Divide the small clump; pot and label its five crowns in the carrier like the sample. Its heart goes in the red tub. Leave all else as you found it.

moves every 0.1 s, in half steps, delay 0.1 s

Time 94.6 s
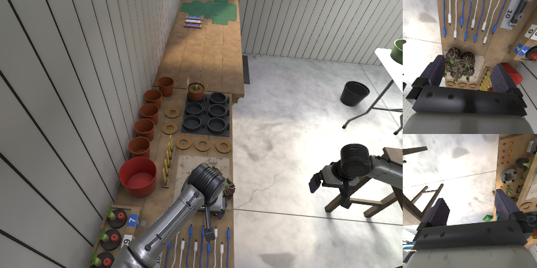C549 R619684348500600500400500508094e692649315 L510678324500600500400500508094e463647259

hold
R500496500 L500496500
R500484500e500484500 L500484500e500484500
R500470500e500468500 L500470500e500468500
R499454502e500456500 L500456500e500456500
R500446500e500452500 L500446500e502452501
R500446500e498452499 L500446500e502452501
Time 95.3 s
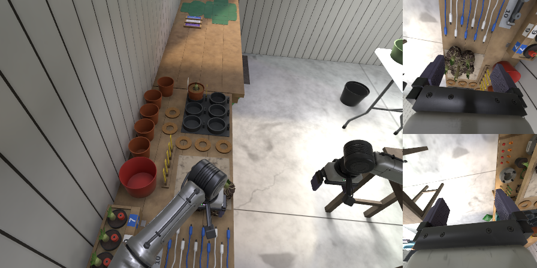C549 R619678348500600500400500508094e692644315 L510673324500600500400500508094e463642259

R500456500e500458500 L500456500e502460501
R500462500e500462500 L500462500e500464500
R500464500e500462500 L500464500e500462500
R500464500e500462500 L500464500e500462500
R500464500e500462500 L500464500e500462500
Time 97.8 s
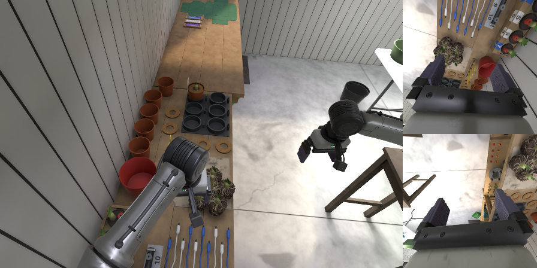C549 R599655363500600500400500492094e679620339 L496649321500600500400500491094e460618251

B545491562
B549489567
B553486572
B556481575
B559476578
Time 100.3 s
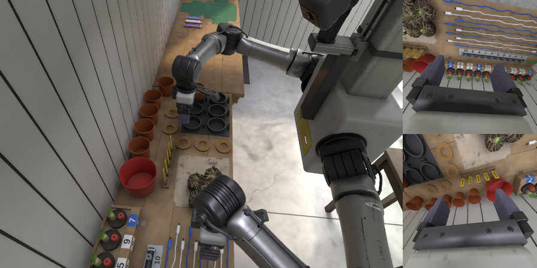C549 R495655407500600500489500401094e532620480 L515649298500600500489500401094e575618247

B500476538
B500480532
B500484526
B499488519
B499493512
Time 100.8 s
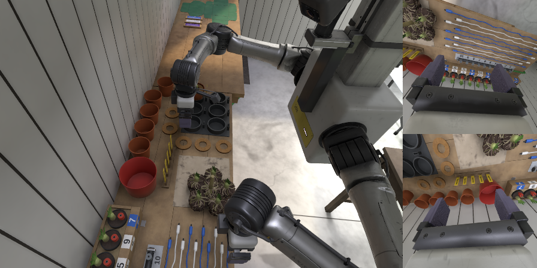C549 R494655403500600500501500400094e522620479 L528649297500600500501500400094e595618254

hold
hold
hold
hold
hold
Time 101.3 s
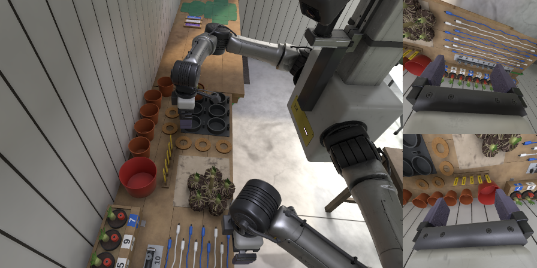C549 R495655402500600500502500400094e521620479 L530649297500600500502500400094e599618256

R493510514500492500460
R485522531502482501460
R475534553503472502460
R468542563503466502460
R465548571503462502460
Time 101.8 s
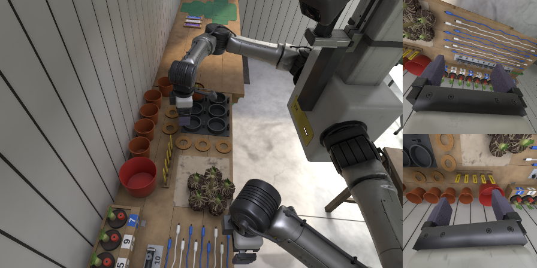C549 R491660410499600501516501401078e522622483 L530649297500600500502500400094e599618256

R465548571502462504460
R465548571502460504460
R465548571503460502465
R465548571503460502500e515520543
R464550569503462502500e517514543
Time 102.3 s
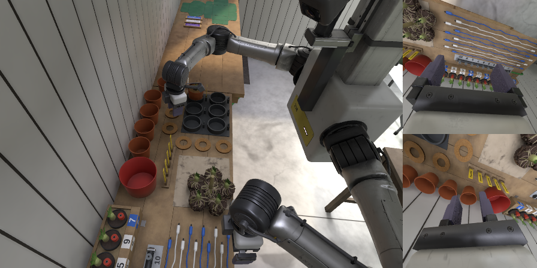C549 R482672428496600503549504413033e525630496 L530649297500600500502500400094e599618256

R464550569502462504500e516516542
R464550569502460504500
R466548569503460502500
R465550568503460502500
R465550568503462502500
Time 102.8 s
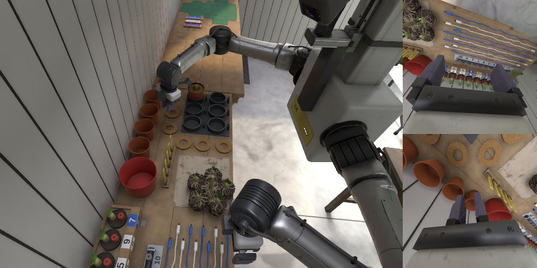C549 R473685446493600503576507435021e529635506 L530649297500600500502500400094e599618256

R465552568502462504500
R465552568504460505500
R465554568504460505500
R466554566503460502500
R467554564503462502500
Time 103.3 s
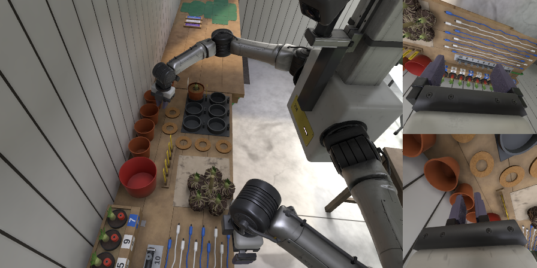C549 R464699463489599502593511466021e532642512 L530649297500600500502500400094e599618256

R469554558502464504500e506516506
R473552547502468504500e503520499
R481546528502478501500e502522494
R491540511502488501500e498518492
R496524502
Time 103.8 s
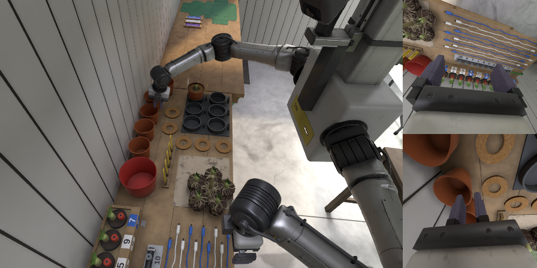C549 R457712475487599501599513492021e534648512 L530649297500600500502500400094e599617256

hold
hold
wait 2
R498512496
R496528492
R494540491
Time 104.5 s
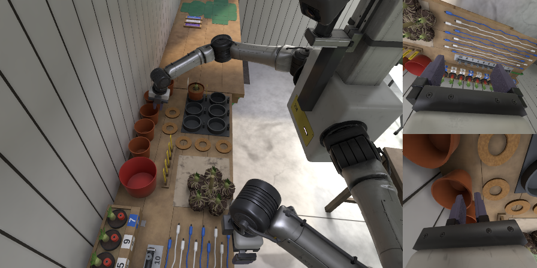C549 R457714475486599501599514493021e533649511 L530649297500600500502500400094e599618256

R494540494
R494538498
R496532499
R498520499
hold
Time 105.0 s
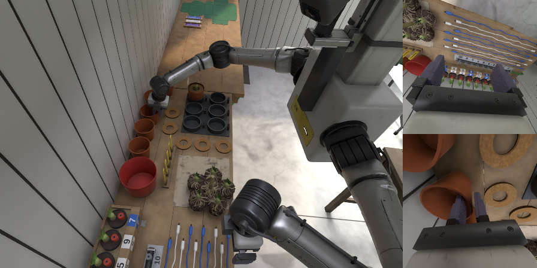C549 R455724473487599501599513493021e532655507 L530649297500600500502500400094e599618256

hold
R499498502500500500496
hold
hold
hold
R501500498500500500496
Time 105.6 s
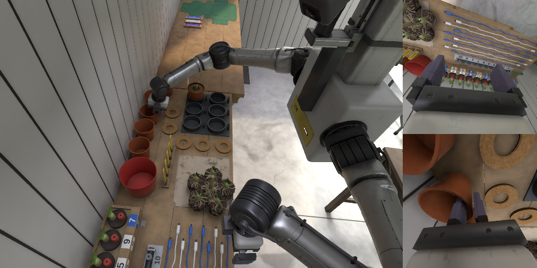C549 R455725474487599501599513493017e532655507 L530649297500600500502500400094e599618256

hold
R500500500500500500497
hold
R500500500500500500497
hold
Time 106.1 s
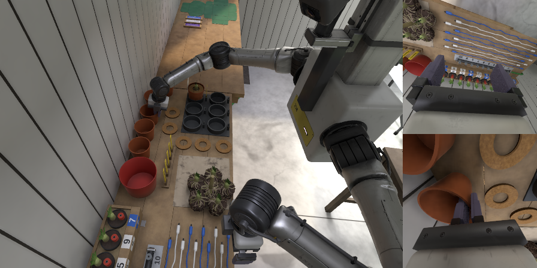C549 R455725474487599501599513493009e532655507 L530649297500600500502500400094e599618256

hold
hold
R500498500
R500490500
R500478500
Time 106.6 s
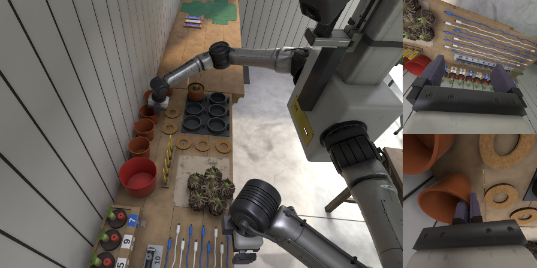C549 R456725473487599501599513493006e532655507 L530649297500600500502500400094e599618256

R497470501
R499470502
R500480500
hold
hold
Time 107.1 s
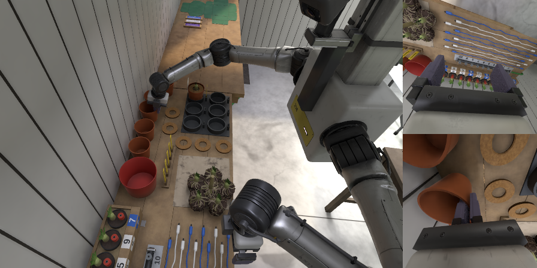C549 R455719474487599501599513493006e532652508 L530649297500600500502500400094e599618256

hold
R524496504
R553490511
R584486522e546478579
R602484527e558478586
R613482529e568478589
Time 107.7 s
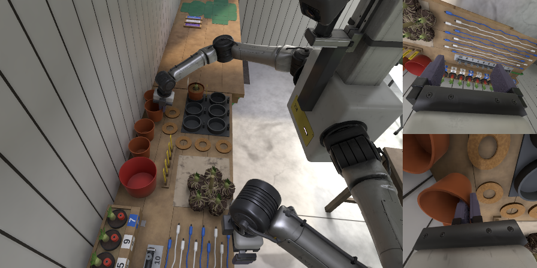C549 R465717475486599501599514493006e538650517 L530649297500600500502500400094e599618256

R617484530e573484582
R616484531e576480577
R615484533
R614484535
R614488537
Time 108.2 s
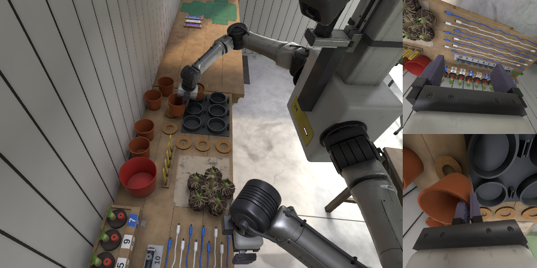C549 R494712483486599501599514493006e556645538 L530649297500600500502500400094e599618256

R615490540
R614490542
R612492545
R609494549
R607498556
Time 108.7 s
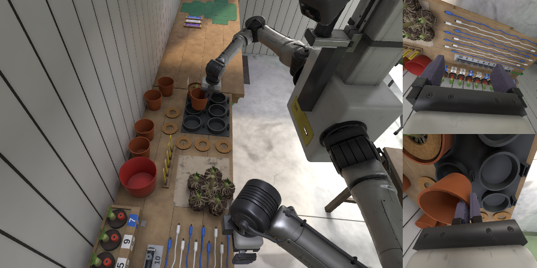C549 R523710493486599501599514493006e581642552 L530649297500600500502500400094e599618256

R602502563
R590510574
R571520581
R539528579
R510534564
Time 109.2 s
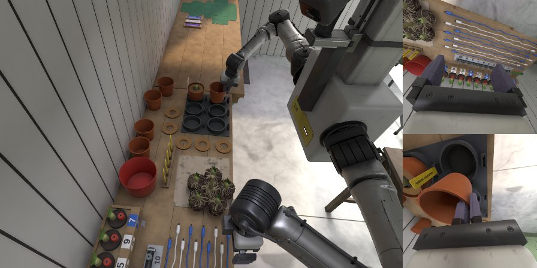C549 R547711511487599501599513493006e612634558 L530649297500600500502500400094e599618256

R495538537
R497540512
R500540500
R501536498500502500514
R499522502
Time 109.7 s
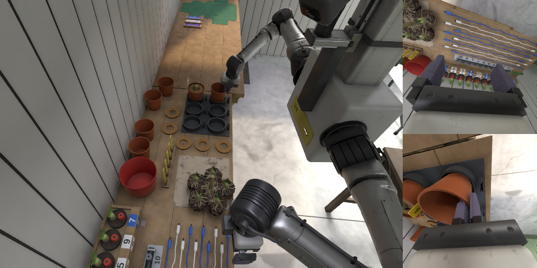C549 R548721519487599501599513493006e613634558 L530649297500600500502500400094e599618256

hold
R500500500
hold
hold
hold
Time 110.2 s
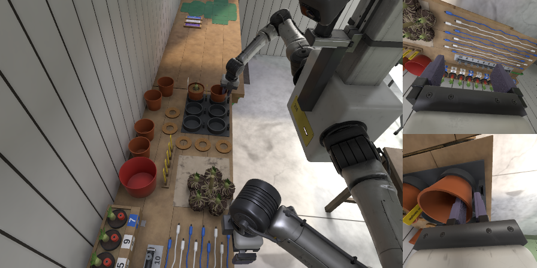C549 R548724519487599501599513492020e612635558 L530649297500600500502500400094e599618256

hold
R503478499
R503454499
R488436504
R466430508e512500501 Le500498500
R436436513
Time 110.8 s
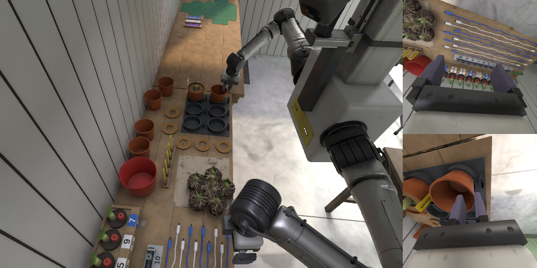C549 R547714520487599501599513492020e615633558 L530649297500600500502500400094e599618256

R412446516
R400460520
R395466521
R395474521
R392478522
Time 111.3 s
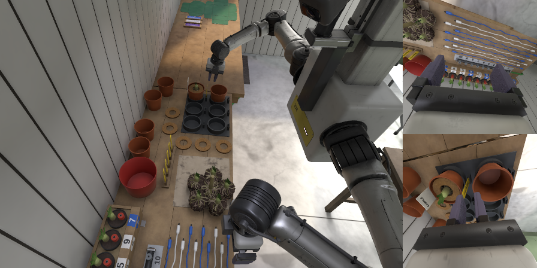C549 R524702524487599501599513492020e604635557 L530649297500600500502500400094e599618256

R392484522
R392490522
R392496522e411506472
R392502522e408506465
R392512522e409512459
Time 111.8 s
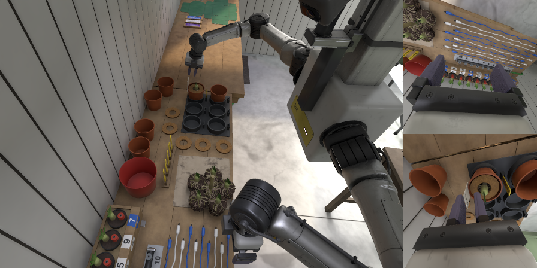C549 R496699530487599501599513492020e581638552 L530649297500600500502500400094e599618256

R397526521e413516454
R411548518
R431560514
R461562508
R482550505
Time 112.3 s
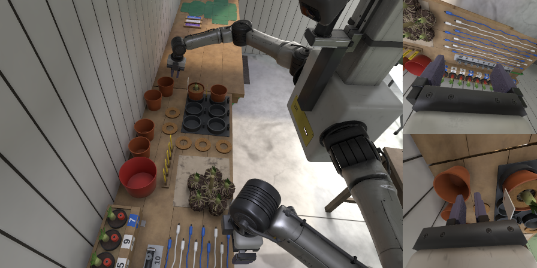C549 R473709534487599501599513492020e560643541 L530649297500600500502500400094e599618256

R497530505
hold
hold
hold
R501514498
R499528497
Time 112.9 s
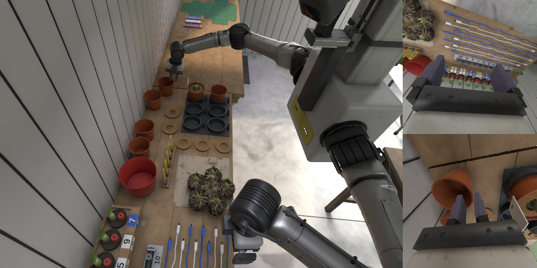C549 R472714535487599501599513492020e557646538 L530649297500600500502500400094e599618256

R498540496
R495542497500498500500
R496538499
R497530501
R498518499
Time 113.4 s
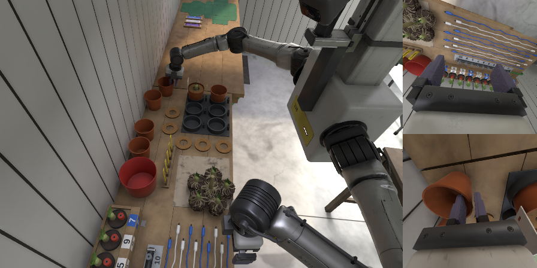C549 R471723534487599501599513493020e555651536 L530649297500600500502500400094e599618256

hold
hold
R502500501500500500496
hold
R500500500
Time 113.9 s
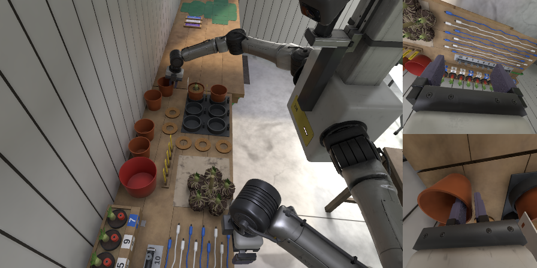C549 R471725534487599501599513493020e554652535 L530649297500600500502500400094e599618256

R500500500500500500496
hold
R500500500500500500497
hold
R500500500500500500497
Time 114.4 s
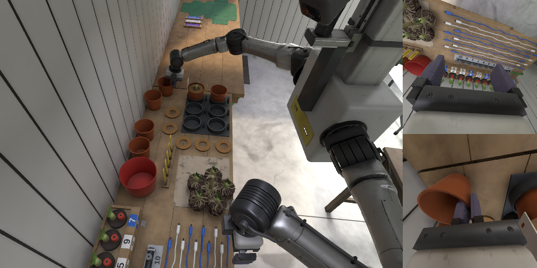C549 R471725534487599501599513493008e554652535 L530649297500600500502500400094e599618256

hold
hold
R500498500
R500488500
R499478502
R499470502
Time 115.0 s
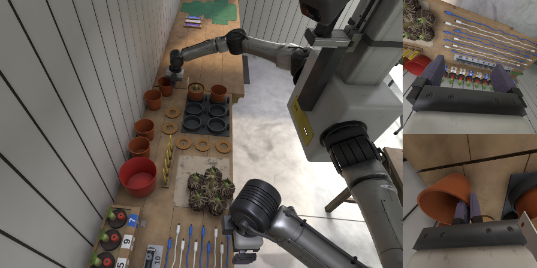C549 R471724534487599501599513493006e555652535 L530649297500600500502500400094e599618256

R500470500e504480508
R499478497
hold
hold
hold
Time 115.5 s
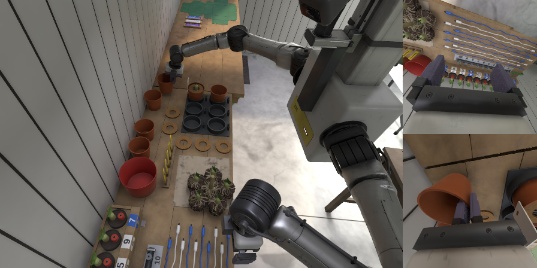C549 R471719534487599501599513493006e555648537 L530649297500600500502500400094e599618256

hold
R498476496
R499450490
R502418482
R512400474
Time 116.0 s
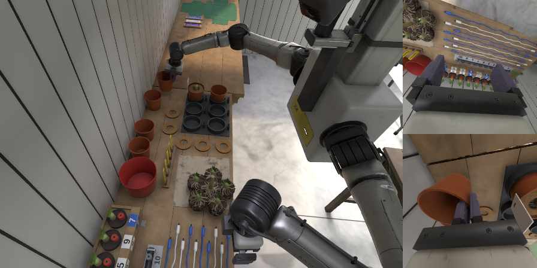C549 R471712533487599501599513493006e556646537 L530649297500600500502500400094e599618256

R528396466
R545404458e538458530
R564420451e552464534
R579438449e556472535
R592462448
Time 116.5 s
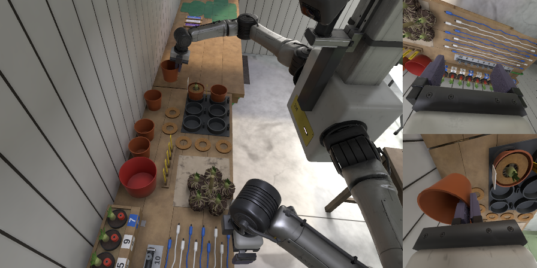C549 R482688522486599501599514493006e565636544 L530649297500600500502500400094e599618256

R600478446
R605496447
R608508449
R607522451
R605530454
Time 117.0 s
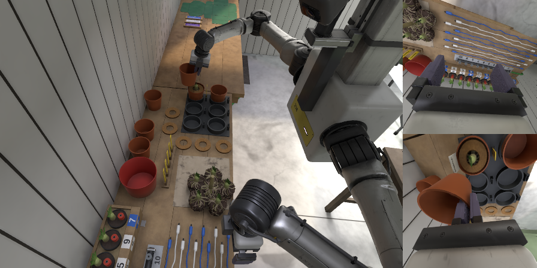C549 R505685511486599502599514493006e581635552 L530649297500600500502500400094e599618256

R604542456
R600548458
R597556459
R592564463
R584574467
